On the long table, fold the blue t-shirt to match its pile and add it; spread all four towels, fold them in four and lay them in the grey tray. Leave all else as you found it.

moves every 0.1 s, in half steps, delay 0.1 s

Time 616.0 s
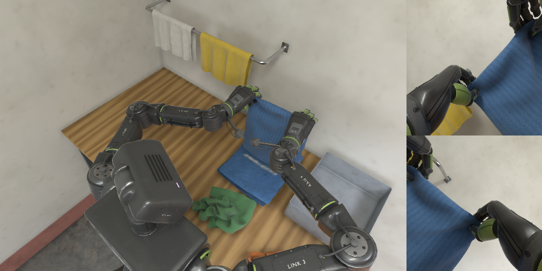C550 R589678418553558561522420556002t516545621i519563626m503561626r487556622l473556609e585661303 L551681451554558561449580469003t518454620i524436626m504436626r487443622l472442609e440688436

R517500515511500491500e500514514 L515506516511500491500
R516502518511500491500 L518506517511500491500
R518502520512500490500 L519506518512500490500
R521502522514500488500 L520504523513500487500e517518493
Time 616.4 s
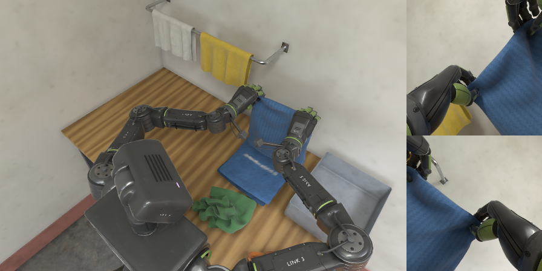C550 R594678423558548566515414549002t517545621i519563626m503561626r487556622l473556609e585665306 L556682455558548566456586476003t518454620i524435626m504436626r487443622l472442609e442693435

R524500525514500488500 L524502525513500487500
R524500525514500488500 L522502526514500488500
R522500526509500492500 L522500526
R523500528e491506527 L523500528
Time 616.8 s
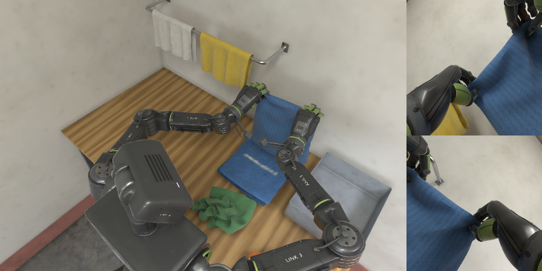C550 R600679429561538570509410542002t517545621i519563626m503561626r487556622l473556609e585671311 L562683462561538569462591483003t518453620i524435626m504436626r487443622l472442609e446696433

R523498528 L524496530
R523496528 L523498528
R523498528 L523498528e528496491
R525498527 L523498528501498497500e529492490
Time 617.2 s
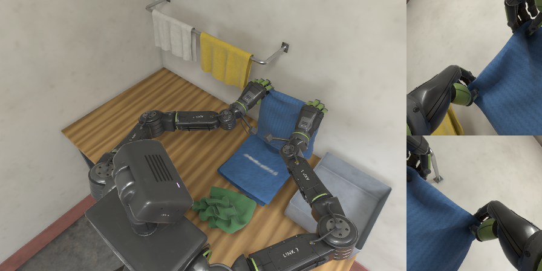C550 R606679436561538570508409542002t517545621i519563626m503561626r487556622l473556609e583671316 L567684468561538569462591483003t518453620i524435626m504436626r487443622l472442609e452696432

R522498526 L521496525
R521498525 L520496523
R517498522 L518496524
R516496521 L515496523
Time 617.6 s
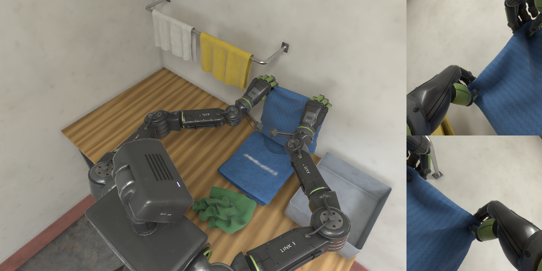C550 R611679442561538570508409542002t517545621i519563626m503561626r487556622l473556609e580673321 L573684474561538570463591483003t518453620i524435626m504436626r487443622l472442609e457695430

R516498521 L515496519
R515496519 L514496517
R513496516 L513496516
R512496514 L511496517
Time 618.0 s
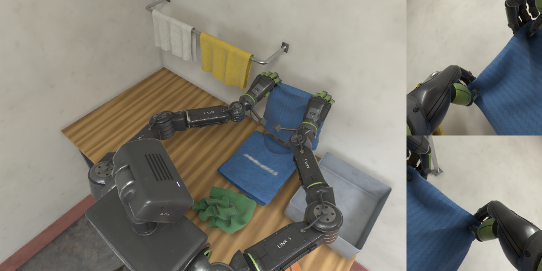C550 R615680446561538570508409542002t517545621i519563626m503561626r487556622l473556609e578674326 L576684479561538570463591483003t518453620i524435626m504436626r487443622l472442609e462694428

R512498514e484502523 L510496515
R509498513 L508496512
L503496505
hold
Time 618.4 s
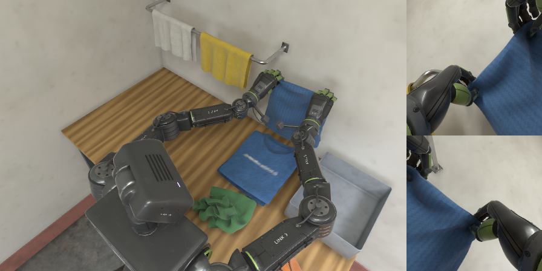C550 R617680449561537570508409542002t517545621i519563626m503561626r487556622l473556609e576675330 L579684482561538570463591483003t518453620i524435626m504436626r487443622l472442609e465693426

R498496497
hold
hold
hold
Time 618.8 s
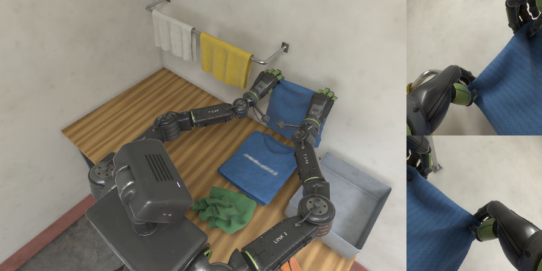C550 R617680449561537570508409541002t517545621i519563626m503561626r487556622l473556609e576675330 L579684482561538570463591483003t518453620i524435626m504436626r487443622l472442609e465693426

hold
hold
L495496496
hold
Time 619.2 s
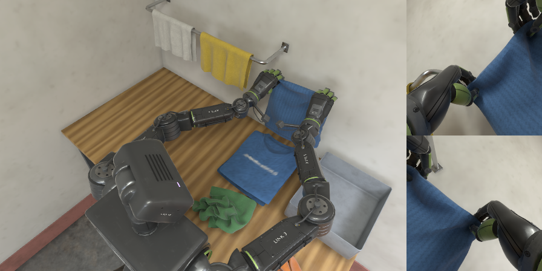C550 R617680449561537570508409541002t517545621i519563626m503561626r487556622l473556609e576675330 L579684482561538570463591483003t518453620i524435626m504436626r487443622l472442609e465693426

hold
hold
hold
hold
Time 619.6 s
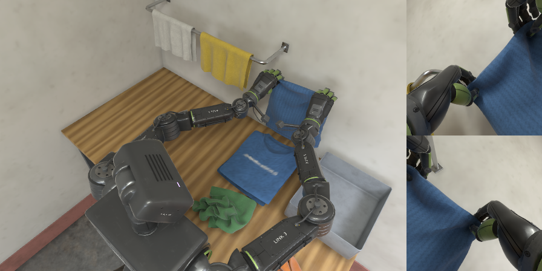C550 R617680449561537570508409541002t517545621i519563626m503561626r487556622l473556609e576675330 L578684482561538570463591483003t518453620i524435626m504436626r487443622l472442609e465693426

hold
hold
hold
R493506493499500503500 L494504494500502500500
R491514489 L491514489498502501500
